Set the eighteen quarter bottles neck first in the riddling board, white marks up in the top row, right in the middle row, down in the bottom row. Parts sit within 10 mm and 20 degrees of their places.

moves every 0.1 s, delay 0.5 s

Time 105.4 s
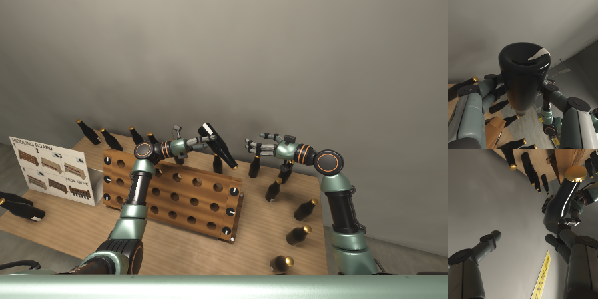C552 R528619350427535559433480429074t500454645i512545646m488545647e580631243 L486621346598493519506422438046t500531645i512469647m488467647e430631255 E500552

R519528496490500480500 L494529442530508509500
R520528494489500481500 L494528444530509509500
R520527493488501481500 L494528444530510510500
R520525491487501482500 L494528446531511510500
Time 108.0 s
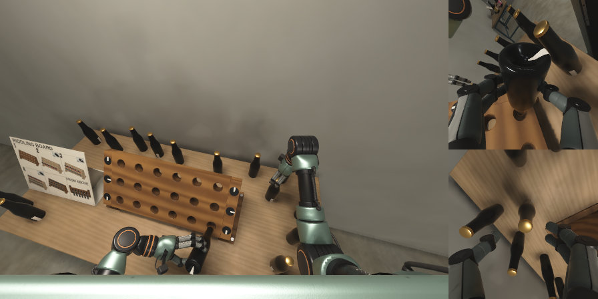C552 R559662340500599511430508429074t500454645i512545646m488545647e559631258 L476671269588548494456574448046t500532645i512469647m488467647e418621197 E500552

R498514499498500500500 L502503505
R498526500497500500500 L503506510501499501500
R500535500496500500500 L504510515
R501538500496500500500 L504515519
R501537499496500500500 L505518522
R500532499496500500500t500509500i500491500m500492500 L505517521
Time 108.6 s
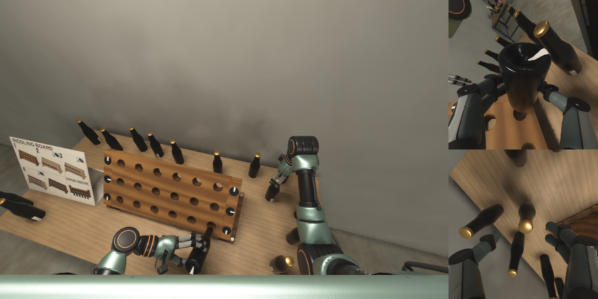C552 R559664340500600510430507429074t500454645i512545646m488545647e559631258 L476671270587548495456573448046t500532645i512469647m488467647e419622197 E500552

R500524499t500512500i500488500m500488500 L505514518
R500514499499500500500t500512500i500488500m500488500 L504510512t500468488i500528491
R500508498t500512500i500488500m500488500 L502507508
R500504498t500512500i500488500m500488500 L501503504
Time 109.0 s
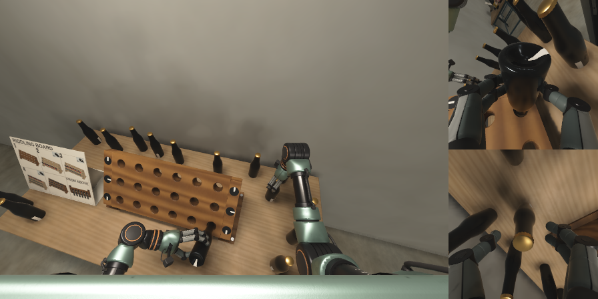C552 R558679340500600504430503429074t500454645i512545646m488545647e558631259 L478677277587549495456573448046t500532645i512469647m488467647e424627205 E500552

R500501499500500500500t500502500i500498500m500498500
Rt500514496i500490497m500491497 L499501502t500483496i500514497m500515497
Rt500527490i500481494m500482494 L498500502t500499500i500500501m500501500
R500494500t500533486i500475492m500476492 L492496502t500501500i500499500m500499500
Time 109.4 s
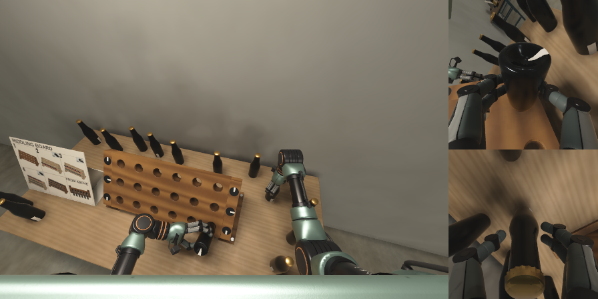C552 R558689339500600500430500429052t500465645i512534647m488534647e558630260 L480683284587549495456573448046t500532645i512469647m488467647e428630211 E500552

R499481500m500477493 L482491501t500502500i500497500m500497500
R493467505503505504500t500533486i500473491m500475492 L473483504499498500500t500502499i500497499m500496500
R483457510507514510500t500532487i500472491 L468474509495496499500t500507500i500492500m500492500
R475455514510520516500 L474467518489491498500t500511500i500489500m500490500
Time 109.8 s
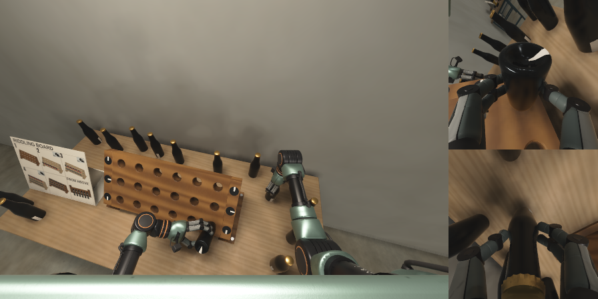C552 R558689340500600500430500429044t500469645i512531646m488530646e558630261 L480684285587548495456574448047t500532645i512469647m488467647e428630213 E500552

R470457516510523520500 L488463529482485495500
R469461516509524523500 L501461536476481493500
R471463515507524524500 L508460538473480491500
R471463514505524525500 L510460538472480489500
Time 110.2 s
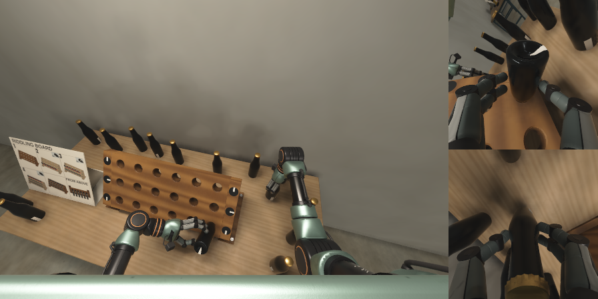C552 R556681341496600503426499433042t500471645i512530646m488529646e558630260 L472678287587549496457573446054t500536645i512465647m488464647e416628212 E500552

R473464511503521525500 L510462534472481488500
R472463510502520527500 L510461534471482487500
R474464508500519527500 L510463533471483487500
R476465507498518527500 L510465532471484486500
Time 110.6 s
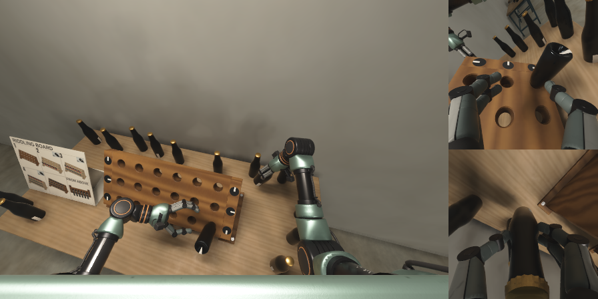C552 R543663349471593522410481460042t500471645i512530646m488529646e561631259 L468663300591542503477556420073t500545645i512456647m488456647e410628221 E500552

R478466506496517528500 L509466531471485485500
R479465505494516529500 L508466531470486484500
R480465503493514529500 L507467530470487484500
R480464503492513530500 L507467530470488483500
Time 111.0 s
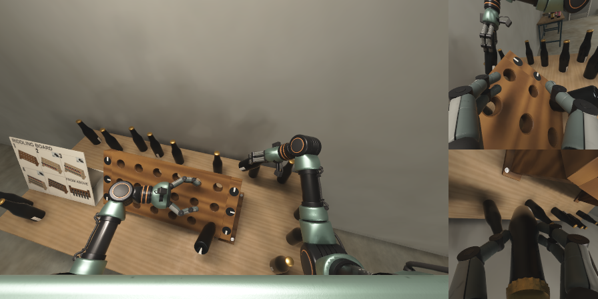C552 R530648354448577537415449487042t500471645i512530646m488529646e562631257 L472646316595529514508518402073t500546645i512455647m488455647e412630230 E500552

R481464502490512531500 L506467530470488482500
R483464501488510532500 L506467529470490482500
R484465500488509533500 L505468527471491482500
R486465500487508534500 L505468527472492481500
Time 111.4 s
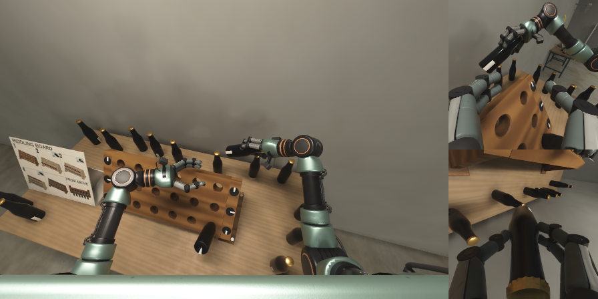C552 R520634357432556547441420511042t500471645i512530646m488528646e561631255 L476632330596516524528472408073t500546645i512455647m488455647e416631238 E500552

R487466500486506533500 L505469526473493480500
R489468499486503531500 L504470524475494481500
R491472498487502528500 L503474520479495483500
R494478498489501523500 L503479515484497487500
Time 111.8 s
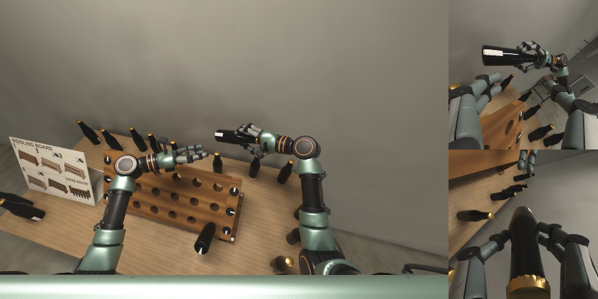C552 R512619359421530553485406532042t500470645i512530646m488528646e559632254 L478618343594505534527429435073t500546645i512455647m488455647e421631246 E500552

R495482498492500518500 L503483511488498489500
R498488498495500511500 L501489507492498493500
R499494498498500505500 L500495502
hold
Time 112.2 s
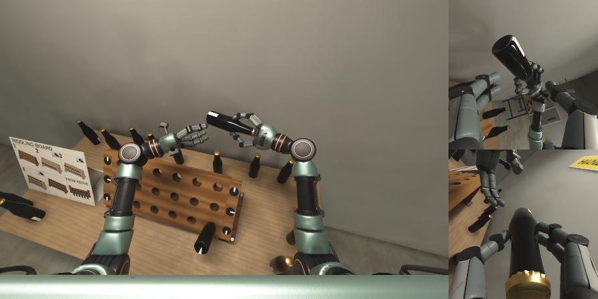C552 R507605359417504556529419550042t500470645i512530646m488528646e555632252 L480605355590494543509406468073t500546645i512455647m488455647e426631254 E500552

R500498498501500501500
hold
hold
hold
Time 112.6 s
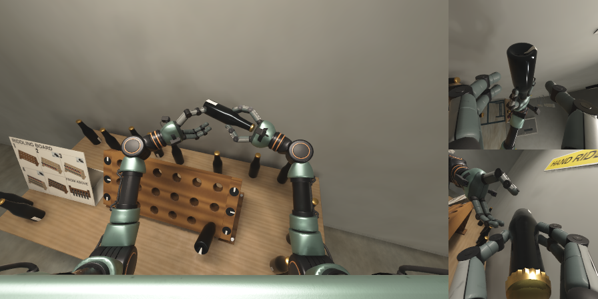C552 R505599359418492557546433558042t500471645i512530646m488529646e552632252 L480600360588489547496401484073t500546645i512455647m488455647e428630256 E500552

R500498499
L501499498
hold
hold
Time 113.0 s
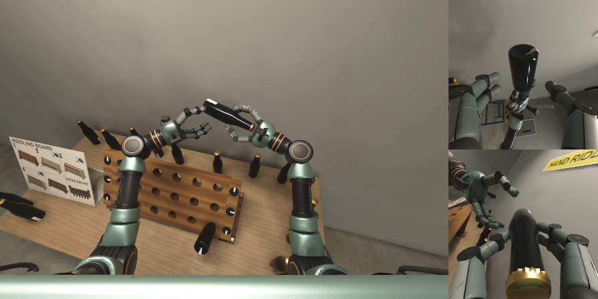C552 R505599359418492556547434558042t500471645i512530646m488529646e552632251 L480599360588489547496401484073t500546645i512455647m488455647e428631256 E500552

hold
R500498499501500502500 L510498503
R500498499500501503500 L520497509
R501499499500502504500 L525496512500501499500
R501499499500502504500 L526497513t500495500i500504500m500504500
L520497510t500488500i500512500m500512500
L513497506t500488500
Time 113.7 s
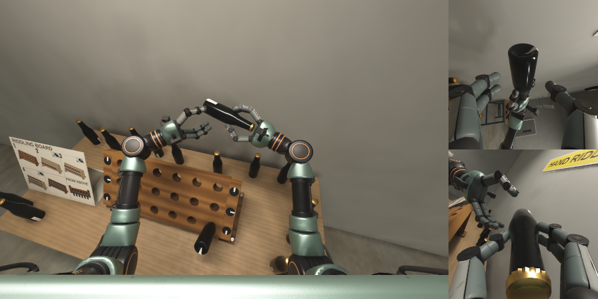C552 R505599359418491556547434558042t500471645i512530646m488529646e552632252 L481600360588489547496401484073t500546645i512455647m488455647e430631257 E500552

L507498502t500488500i500512500m500512500
L503498500t500499500i500512500m500512500
Lt500499500i500501500m500508500
L501498499t500487497i500508498m500508498
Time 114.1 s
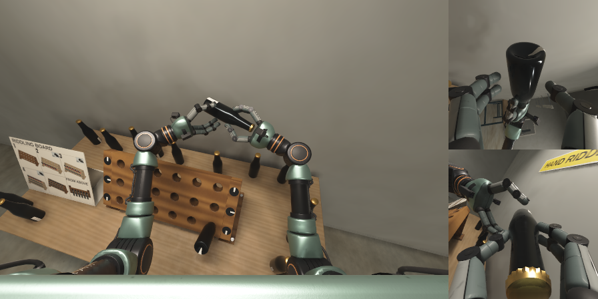C552 R505599359420488558551436557042t500471645i512530646m488529646e551633250 L491599365588488546495401484070t500544645i512457647m488457647e440629262 E500552

Lt500472491i500515495m500515495
R500500498500499500500t500525492i500479494m500482495 Lt500463486i500524492m500523492
R501499497t500509498i500493499m500494499 Lt500466487m500525492
R503498495t500499500i500501500m500501500 L499499499i500527492m500527492
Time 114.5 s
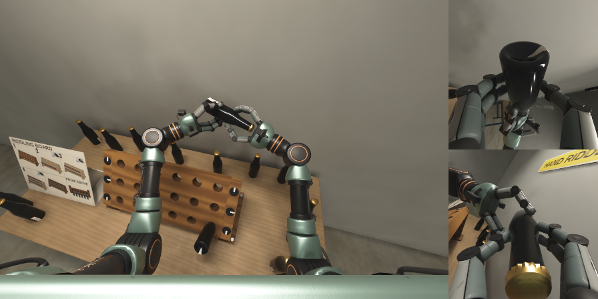C552 R505599359420488559551436557042t500471645i512530646m488529646e551633250 L494598367588488546495401484050t500536646i512469647m488469647e442629264 E500552

R511499489t500498500i500502500m500502500 L495498503
R522501483t500497500i500504500m500503500 L488498507
R532506477501500497500t500494500i500507500m500507500 L481498508502500501500
R536511476502499491500t500486500i500513500m500514500 L476503504505501503500
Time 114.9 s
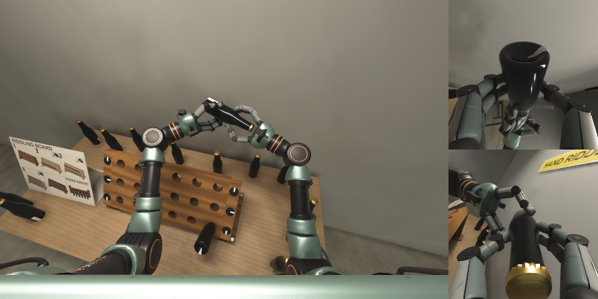C552 R505599359419488558551436558043t500470645i512530647m488529646e551633250 L494598367588489546495401484047t500532644i512468646m488468646e443629264 E500552

R534522486504498480500 L475513487513503508500
R528533500506497471500i500508500m500509500 L477525468520505513500
R524537510505495467500t500496500 L479532455525507515500
R524538514504494466500 L480535448528508516500
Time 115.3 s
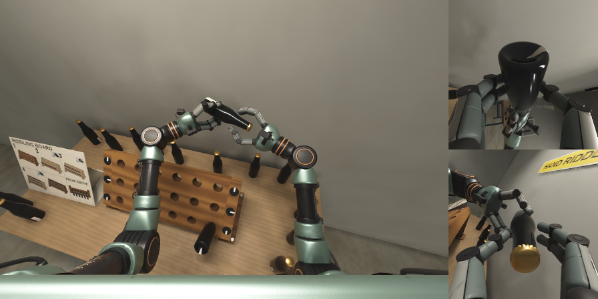C552 R512600355419488558551436558047t500468645i512532647m488531646e563633244 L491598369588489546496401484047t500532644i512468646m488468646e438628266 E500552

R525535516502495468500 L483534445528509515500
R526534515499495471500 L485533445528510515500
R528532513497495473500 L486533444528510514500
R530532513495495473500 L486535442529511514500
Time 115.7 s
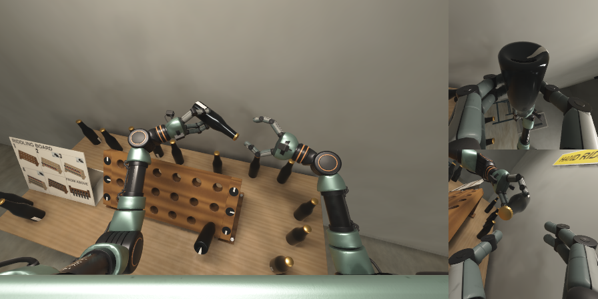C552 R525611351417511555525420554072t500455645i512544647m488544646e582629245 L480607362592492539508407463047t500532644i512468646m488468646e425629259 E500552

R530530511493495475500 L486533443528512513500
R530529510492496476500 L485533442529513513500
R531528509490497477500 L485533442530514512500
R532527507489498478500 L485533443531515512500
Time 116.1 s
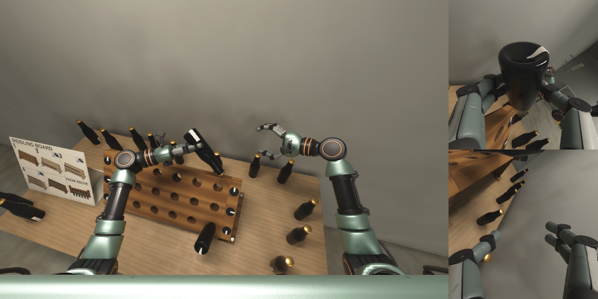C552 R536628358426547548483417553074t500454645i512545647m488545646e585626256 L473622339597501526520434428047t500532644i512468646m488468646e414630242 E500552

R532524505488498479500 L485531446532516511500
R531523504488498480500 L486531448532517511500
R529520502488499481500 L487530452532516510500
R528518500488500482500 L487530456532516509500
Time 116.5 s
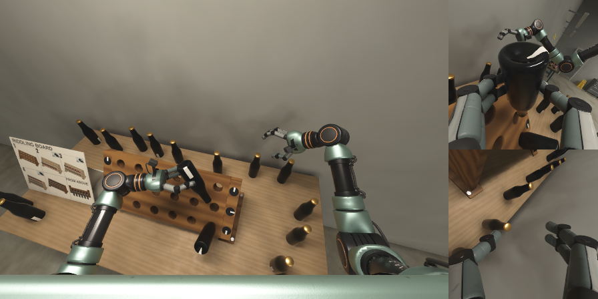C552 R550642363444574538452435559074t500454645i512545647m488545646e582623267 L467637315599512512515473405047t500532644i512468646m488468646e403626227 E500552

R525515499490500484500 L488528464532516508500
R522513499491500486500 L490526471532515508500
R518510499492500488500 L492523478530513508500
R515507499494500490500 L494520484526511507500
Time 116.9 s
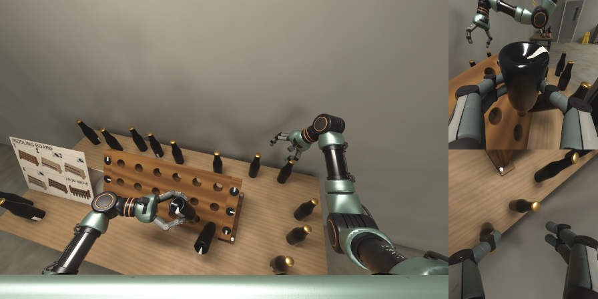C552 R564653366468592521435462566074t500454645i512545647m488545646e578619277 L461651293597526498493519402047t500532644i512468646m488468646e395619215 E500552

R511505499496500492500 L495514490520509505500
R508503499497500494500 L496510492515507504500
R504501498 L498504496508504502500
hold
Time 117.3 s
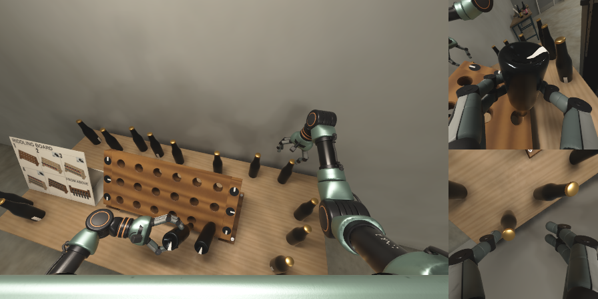C552 R575660365489599507429488569074t500454645i512545647m488545646e574615284 L456664278591540493469558425047t500532644i512468646m488468646e392614207 E500552

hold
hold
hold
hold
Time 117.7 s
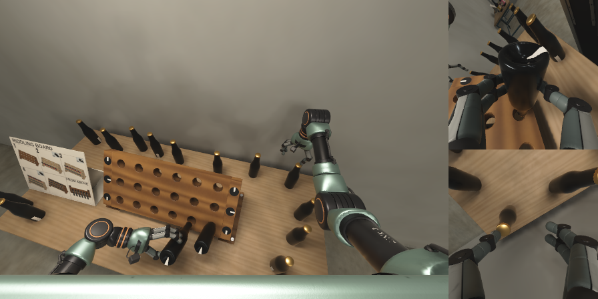C552 R579662365499600500428499570074t500454645i512545647m488545646e572614286 L454670275588548494457573447047t500532644i512468646m488468646e392612205 E500552

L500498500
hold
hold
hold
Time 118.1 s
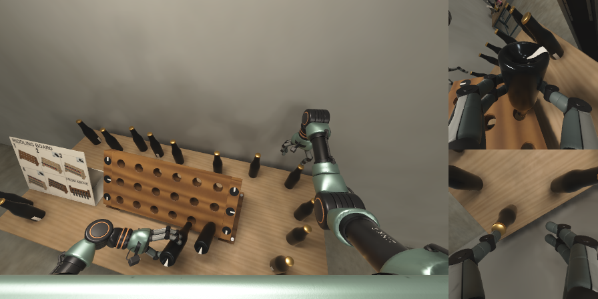C552 R579662365500600500428499570074t500454645i512545647m488545646e572614286 L454670275588548494456573448047t500532644i512468646m488468646e392612205 E500552

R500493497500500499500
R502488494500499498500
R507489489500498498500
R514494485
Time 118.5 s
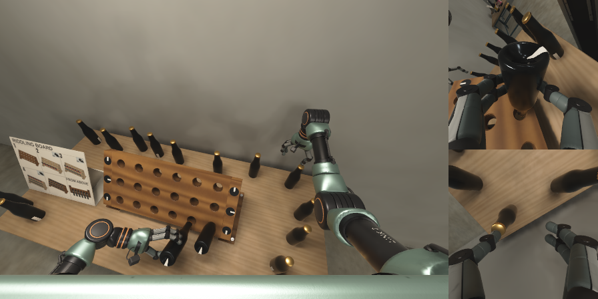C552 R579662365500600501428499570074t500454645i512545647m488545646e572614286 L454670275588548494456573448047t500532644i512468646m488468646e392613205 E500552

R518501485500501500500
R519507486499502501500
R516508489499502502500
R512506492
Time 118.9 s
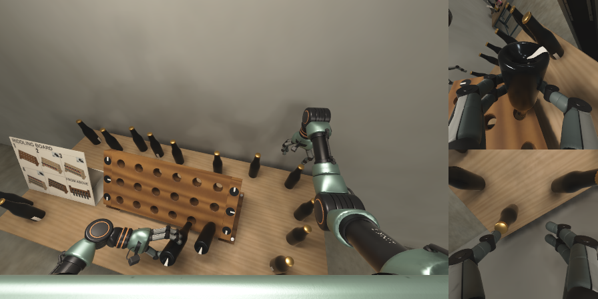C552 R581659362502600501427501569074t500454645i512545647m488545646e573615284 L454670275588548494457573448047t500532644i512468646m488468646e392613205 E500552

R507502496
R502500498
hold
hold
